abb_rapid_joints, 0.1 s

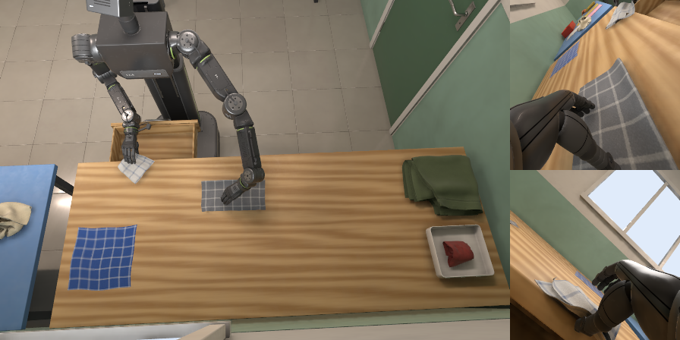R joints -27 13 -27 119 -77 -29 78, 401 -103 811, 71 2 -71, 71 2 71, 55, tips 13 5 105, 18 72 105, 4 73 105, -11 71 102, -23 71 93. L joints 64 39 -77 31 122 -68 -93, 595 354 802, 0 0 -100, -34 94 0, 81, tips 12 10 103, 18 -89 104, 3 -90 105, -11 -91 102, -23 -85 87. Torso joints 723. Base. Camera 1063 432 2217, -38 2 -92, 5 100 0
T_ROB_R: MoveAbsJ [-27.2,13.1,-26.9,118.8,-76.9,-28.5,77.7], vmax, fine, tool0;
T_ROB_R: g_MoveTo 55.1;
T_ROB_R: Set_thumb [12.9,5.0,105.0];
T_ROB_R: Set_index [17.6,72.5,105.2];
T_ROB_R: Set_middle [3.5,72.9,105.4];
T_ROB_R: Set_ring [-10.6,71.3,102.2];
T_ROB_R: Set_little [-22.8,70.7,92.9];
T_ROB_L: MoveAbsJ [64.1,38.7,-76.5,31.4,121.5,-68.2,-92.8], vmax, fine, tool0;
T_ROB_L: g_MoveTo 80.6;
T_ROB_L: Set_thumb [12.2,10.4,103.3];
T_ROB_L: Set_index [18.0,-88.8,104.3];
T_ROB_L: Set_middle [3.0,-89.8,105.5];
T_ROB_L: Set_ring [-10.7,-90.6,102.5];
T_ROB_L: Set_little [-23.0,-85.1,87.2];
Set_torso [723.3];
Set_base [0.0,0.0,0.0];

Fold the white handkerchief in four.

T_ROB_R: MoveAbsJ [-26.0,14.1,-27.8,120.3,-66.5,-31.5,68.6], vmax, fine, tool0;
T_ROB_R: g_MoveTo 48.4;
T_ROB_R: Set_thumb [12.9,7.3,104.0];
T_ROB_R: Set_index [17.6,68.3,105.1];
T_ROB_R: Set_middle [3.5,68.4,105.4];
T_ROB_R: Set_ring [-10.6,68.6,102.2];
T_ROB_R: Set_little [-23.4,70.4,91.6];
T_ROB_L: Set_index [18.0,-89.5,104.4];
T_ROB_L: Set_middle [3.0,-90.0,105.5];
T_ROB_L: Set_ring [-10.6,-90.5,102.5];
T_ROB_L: Set_little [-23.3,-87.6,85.6];
Set_base [0.2,0.0,0.0];
